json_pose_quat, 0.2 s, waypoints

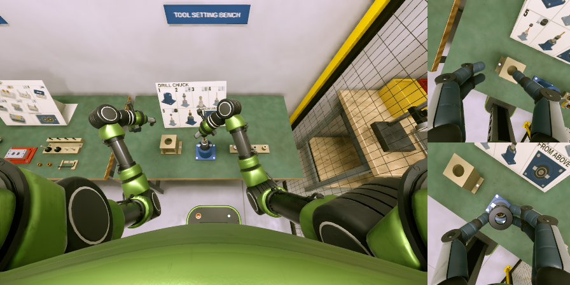R 499 51 1117, 29 25 -93, 65 -76 0, 33, tips 0 -23 144, 12 26 146, -12 28 146. L 522 340 1137, 32 11 -94, 34 -94 0, 47, tips 0 33 146, 12 -31 146, -12 -31 147. Base. Head 0 63. Camera 96 1 1809, 45 0 -89, 0 -100 0
{"right": {"position": [0.499, 0.051, 1.117], "rotation": [0.067, -0.921, -0.338, -0.181], "gripper": 0.033, "thumb": [0.000, -0.023, 0.144], "index": [0.012, 0.026, 0.146], "middle": [-0.012, 0.028, 0.146]}, "left": {"position": [0.522, 0.340, 1.137], "rotation": [0.028, -0.970, -0.168, -0.172], "gripper": 0.047, "thumb": [0.000, 0.033, 0.146], "index": [0.012, -0.031, 0.146], "middle": [-0.012, -0.031, 0.147]}, "base": [0.000, 0.000, 0.000], "head": [0.000, 1.106]}

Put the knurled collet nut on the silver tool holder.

{"right": {"position": [0.501, 0.054, 1.088], "rotation": [0.059, -0.922, -0.339, -0.177], "gripper": 0.019, "thumb": [0.000, -0.001, 0.136], "index": [0.012, 0.003, 0.139], "middle": [-0.012, 0.012, 0.142]}, "left": {"position": [0.523, 0.339, 1.137], "rotation": [0.026, -0.970, -0.168, -0.171], "thumb": [0.000, 0.032, 0.146], "middle": [-0.012, -0.032, 0.147]}, "head": [-0.004, 1.102]}
